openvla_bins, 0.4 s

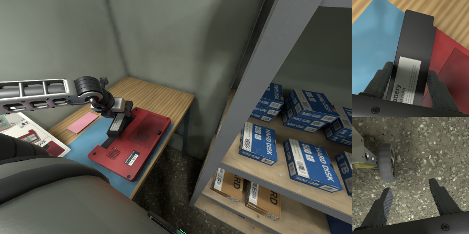R 213 783 431, 12 60 79, 94 19 -28, 60. L -244 -14 559, 2 30 95, 100 3 -3, 56. Base. Head 28 47. Camera 1347, 0 -68 -73

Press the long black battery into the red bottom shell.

128 128 128 128 128 128 138 117 146 116 128 168 170 102 128 128 128 128 128
